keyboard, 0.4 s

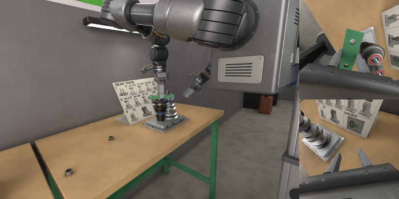R 258 225 1087, -71 71 1, 0 0 100, 51. L 50 152 773, 0 100 0, -14 0 99, 43. Base. Camera 358, -1 22 98, 100 6 0

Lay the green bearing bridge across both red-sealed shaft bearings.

L> d25 r27 w51 q21 x10
